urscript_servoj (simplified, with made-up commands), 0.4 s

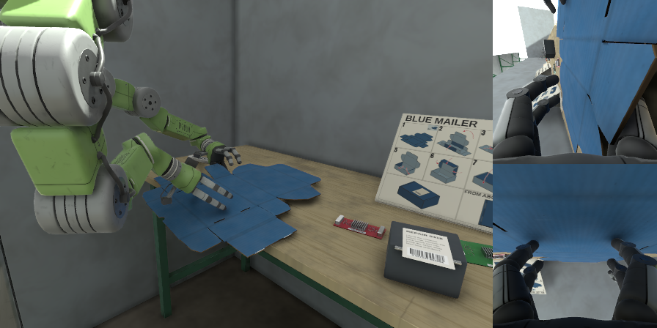R joints -53 -50 58 87 -23 -82 0, 422 -28 838, 78 -8 -62, 11 99 0, 110, tips 18 -63 147, 18 63 147, -18 62 147, -18 -62 147. L joints 14 42 16 8 105 -119 -77, 595 91 850, -5 -94 -34, 2 34 -94, 49, tips 18 33 146, 18 -32 147, -18 -32 146, -18 32 147. Torso joints 685. Base. Camera -53 -681 1165, 65 70 -28, 74 -68 1
right: servoj([-0.9244, -0.8741, 1.0137, 1.5194, -0.3951, -1.4370, -0.0081])
right: rq_move(32)
right: set_thumb([0.018, -0.063, 0.147])
right: set_index([0.018, 0.063, 0.147])
right: set_middle([-0.018, 0.062, 0.147])
right: set_ring([-0.018, -0.062, 0.147])
left: servoj([0.2392, 0.7401, 0.2826, 0.1424, 1.8403, -2.0804, -1.3526])
left: rq_move(156)
left: set_thumb([0.018, 0.033, 0.146])
left: set_index([0.018, -0.032, 0.147])
left: set_middle([-0.018, -0.032, 0.146])
left: set_ring([-0.018, 0.032, 0.147])
set_torso([0.685])
set_base([0.000, 0.000, 0.0000])

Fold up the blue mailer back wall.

right: servoj([-0.9107, -0.8398, 0.9759, 1.4716, -0.4226, -1.3851, 0.0029])
right: rq_move(33)
right: set_middle([-0.018, 0.063, 0.147])
right: set_ring([-0.018, -0.063, 0.147])
left: servoj([0.2389, 0.7596, 0.2536, 0.1474, 1.8380, -2.0777, -1.3564])
left: rq_move(179)
left: set_thumb([0.019, 0.031, 0.147])
left: set_index([0.018, -0.033, 0.147])
left: set_middle([-0.018, -0.032, 0.147])
left: set_ring([-0.018, 0.031, 0.147])
set_base([0.000, 0.000, 0.0001])
